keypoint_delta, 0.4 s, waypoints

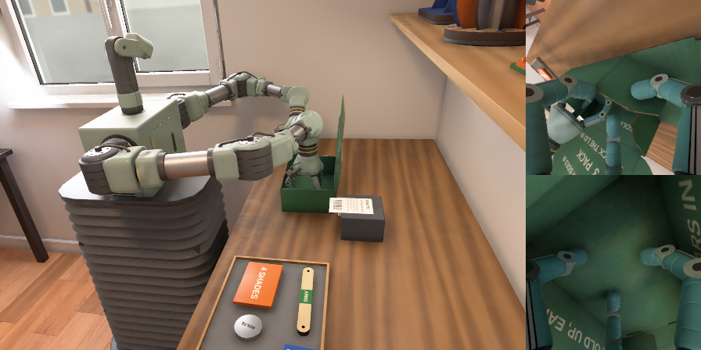R 105 609 1025, 1 100 0, -34 0 94, 66, tips 0 -41 142, 36 20 142, -35 20 142. L 77 551 1207, -12 74 -66, 12 68 73, 44, tips 0 30 133, 26 -15 133, -26 -15 133. Base. Camera 622, -3 46 89, 100 7 0

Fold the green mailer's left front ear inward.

R500517500502499496496499503t500500502i500502503m499500502 L518499451499496497501503505t500498499i495502498m505502498 B500500500
